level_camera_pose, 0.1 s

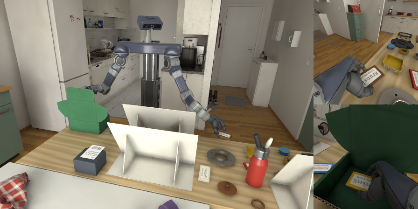R -446 634 1259, 42 90 -9, -22 0 -98, 33, tips 16 14 124, 14 78 125, 6 45 62, -10 43 56, -22 41 51. L 420 603 1083, 39 80 -46, -77 0 -64, 36, tips 16 -11 124, 15 -79 125, 6 -45 63, -10 -43 56, -22 -42 51. Base. Camera 687, 1 36 93, 100 -3 0
R389658565542590491478500402033t500500500i500500500m500500500r500500500l500500500 L605651521539580454423500436036t500500500i500500500m500500500r500500500l500500500 B500500500

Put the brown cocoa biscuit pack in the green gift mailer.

R389665565541591491478500402017t501518497i502482497 L605651521539580454423500436021t502482498i502518497l501501501
